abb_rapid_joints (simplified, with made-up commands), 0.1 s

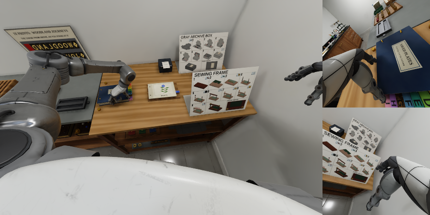R joints 6 136 -28 134 73 -18 60, 488 -466 1253, 0 0 -100, 100 0 0, 104, tips 9 -10 133, 25 112 135, 7 113 135, -11 113 131. L joints 65 54 -91 73 -101 94 -17, 552 387 920, 0 0 -100, 61 -79 0, 104, tips 9 10 133, 27 -110 136, 7 -113 136, -11 -44 71. Torso joints 880. Base. Head 9 57. Camera 124 10 1565, 53 9 -84, 16 -99 0
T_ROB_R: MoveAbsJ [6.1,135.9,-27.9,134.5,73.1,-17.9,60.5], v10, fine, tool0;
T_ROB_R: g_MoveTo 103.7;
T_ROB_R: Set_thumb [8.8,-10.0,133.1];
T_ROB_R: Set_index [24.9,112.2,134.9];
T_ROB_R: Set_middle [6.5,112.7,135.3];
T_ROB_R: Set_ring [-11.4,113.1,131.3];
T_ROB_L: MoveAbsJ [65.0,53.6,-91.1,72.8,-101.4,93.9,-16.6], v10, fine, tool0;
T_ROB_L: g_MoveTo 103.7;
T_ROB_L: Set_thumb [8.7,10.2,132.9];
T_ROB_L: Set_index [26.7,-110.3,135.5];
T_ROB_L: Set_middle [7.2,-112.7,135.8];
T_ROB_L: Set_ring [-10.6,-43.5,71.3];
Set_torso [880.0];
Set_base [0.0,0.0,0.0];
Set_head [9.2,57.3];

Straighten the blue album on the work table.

T_ROB_R: MoveAbsJ [6.3,136.0,-28.1,134.6,73.0,-17.9,60.6], v10, fine, tool0;
T_ROB_L: MoveAbsJ [66.2,54.8,-90.5,74.7,-100.3,95.7,-15.3], v80, fine, tool0;
T_ROB_L: g_MoveTo 96.9;
T_ROB_L: Set_thumb [9.4,2.3,135.2];
T_ROB_L: Set_index [28.1,-112.8,134.4];
T_ROB_L: Set_middle [7.1,-112.8,135.8];
T_ROB_L: Set_ring [-10.4,-43.6,71.6];
Set_base [0.1,-0.1,0.0];
